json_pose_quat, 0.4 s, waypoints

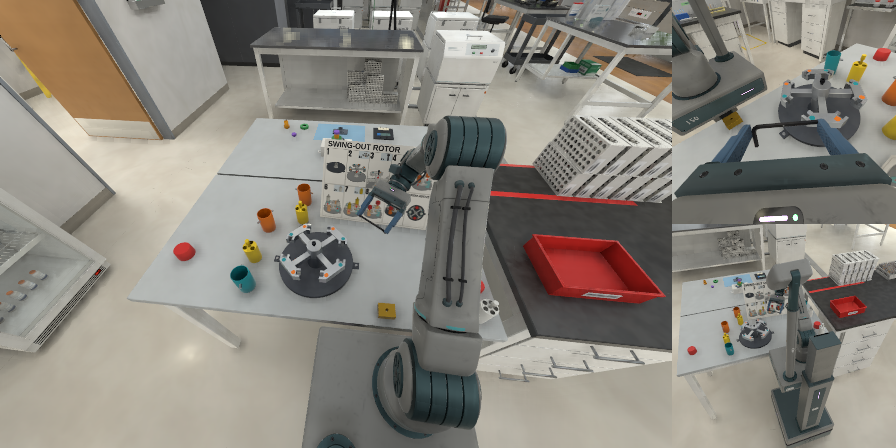R 466 90 162, -70 50 -51, 59 81 -1, 93. Base. Head 6 50. Camera 0 158 689, 64 7 -77, 11 -99 0
{"arm": {"position": [0.466, 0.090, 0.162], "rotation": [0.474, -0.270, -0.825, -0.150], "gripper": 0.093}, "base": [0.000, 0.000, 0.000], "head": [0.105, 0.871]}

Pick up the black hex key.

{"arm": {"position": [0.446, 0.208, 0.162], "rotation": [0.565, -0.357, -0.685, -0.291], "gripper": 0.083}}
